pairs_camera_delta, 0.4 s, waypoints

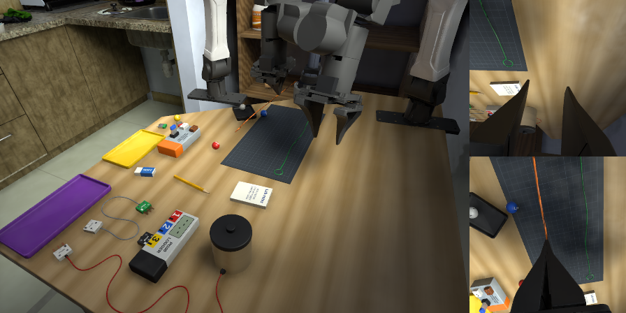R 114 -169 717, 6 79 61, 88 25 -41, 0. L 187 -42 566, -18 93 33, 77 34 -54, 45. Camera 411, -4 -80 -60

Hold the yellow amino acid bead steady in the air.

R: position x=+2 y=+22 z=+13 rotation rx=-3.3 ry=-2.9 rz=-0.7 | L: position x=+0 y=+0 z=+0
